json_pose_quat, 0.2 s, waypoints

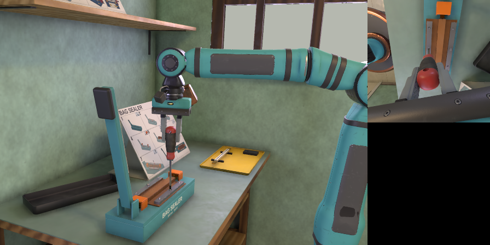R 468 239 1044, 0 0 -100, 86 51 0, 31. Camera -184 1004 1305, 61 -77 -21, -78 -63 3
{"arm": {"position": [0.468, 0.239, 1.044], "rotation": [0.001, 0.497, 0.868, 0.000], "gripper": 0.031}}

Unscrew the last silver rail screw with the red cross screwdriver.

{"arm": {"position": [0.466, 0.239, 1.042], "rotation": [0.000, 0.222, 0.975, 0.000], "gripper": 0.022}}
